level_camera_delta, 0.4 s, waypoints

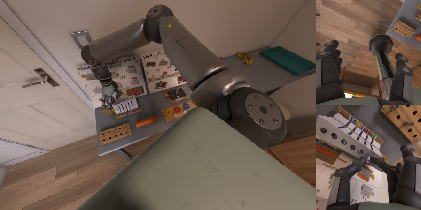R -270 543 409, -3 100 -2, -48 -3 -88, 5, tips 0 -13 144, 23 78 145, 0 10 146, -23 78 145. L -505 259 15, 0 100 0, 75 0 66, 126, tips 0 76 145, 23 -74 147, 0 -74 147, -23 -74 147. Base. Head -41 56. Camera 689, 0 83 56, 100 0 0

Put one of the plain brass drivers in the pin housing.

R500506500500500500495t500508497i500500500m500487494r500500500 L500500500500500500500 B500500500
